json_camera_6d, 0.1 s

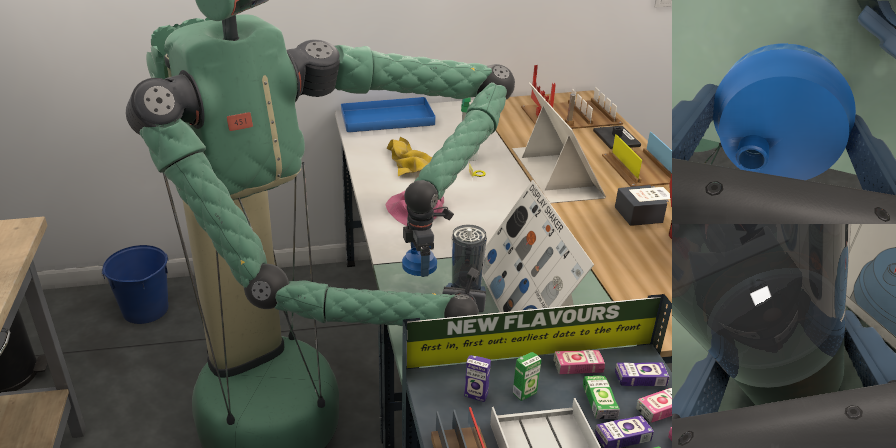R 360 180 2040, 23 -20 95, 97 9 -22, 79. L 233 105 2058, 4 85 53, 17 51 -84, 94. Base. Camera 2074, -4 -85 -53
{"right": {"position": [0.360, 0.180, 2.040], "rotation": [0.043, -0.977, -0.211, 0.972, 0.090, -0.218], "gripper": 0.079}, "left": {"position": [0.233, 0.105, 2.058], "rotation": [0.985, -0.123, 0.124, 0.170, 0.513, -0.842], "gripper": 0.094}, "base": [0.000, 0.000, 0.000]}

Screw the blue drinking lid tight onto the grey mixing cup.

{"right": {"position": [0.359, 0.181, 2.040], "rotation": [0.069, -0.972, -0.224, 0.945, 0.135, -0.298], "gripper": 0.073}, "left": {"position": [0.231, 0.062, 2.012], "rotation": [0.949, -0.194, 0.248, 0.314, 0.496, -0.810], "gripper": 0.086}, "base": [0.000, 0.000, 0.000]}
